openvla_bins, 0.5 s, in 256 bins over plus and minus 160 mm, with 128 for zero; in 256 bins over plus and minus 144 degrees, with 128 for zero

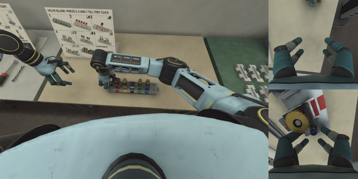R -169 -45 586, -11 36 93, -43 82 -37, 37, tips 19 -26 131, 19 27 131, -19 21 131, -19 -21 131. L -350 -64 470, 21 37 90, 7 92 -39, 58, tips 19 37 131, 19 -37 131, -19 -36 131, -19 37 131. Base. Camera 572, 0 -40 -92

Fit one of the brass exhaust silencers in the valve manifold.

128 123 117 128 128 128 62 128 130 128 128 125 128 128 125 128 128 130 128 128 128 128 128 128 128 133 128 128 128 128 128 128 128 128 128 128 128 128 128 128 128
